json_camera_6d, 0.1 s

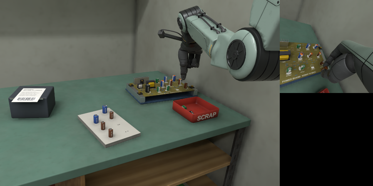R 180 -75 960, -4 91 42, 36 -38 85, 0, tips 20 44 148, 22 71 150, 8 52 84, -13 48 75. Camera 1177, 5 -92 -38
{"arm": {"position": [0.180, -0.075, 0.960], "rotation": [-0.932, -0.182, 0.313, 0.360, -0.379, 0.852], "gripper": 0.000, "thumb": [0.020, 0.044, 0.148], "index": [0.022, 0.071, 0.150], "middle": [0.008, 0.052, 0.084], "ring": [-0.013, 0.048, 0.075]}}

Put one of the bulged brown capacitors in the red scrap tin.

{"arm": {"position": [0.199, -0.062, 0.925], "rotation": [-0.988, -0.105, 0.117, 0.150, -0.410, 0.899], "gripper": 0.000, "thumb": [0.021, 0.054, 0.145], "index": [0.023, 0.060, 0.147], "middle": [0.008, 0.052, 0.080], "ring": [-0.013, 0.048, 0.073]}}
